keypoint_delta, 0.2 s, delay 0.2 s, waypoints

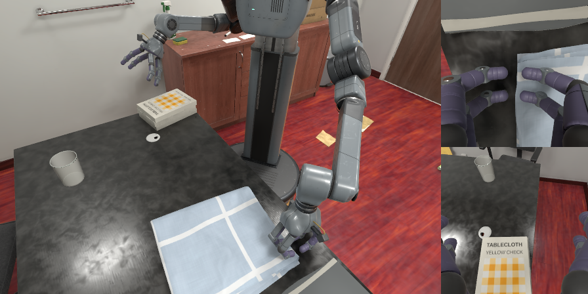R -372 540 1134, -54 69 -49, -67 0 74, 151, tips 22 -114 156, 22 114 160, -22 116 159, -22 -116 159. L 220 774 429, -7 99 -14, -91 -12 -40, 20, tips 22 20 156, 22 -20 156, -22 -20 156, -22 19 155. Camera 784, 0 65 76, 100 0 0

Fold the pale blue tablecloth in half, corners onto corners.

R501500498498500501500500503t500499501i500502498m500500500r500500500 L501490501476496487523504508t500515504i500484506m500484506r500523507
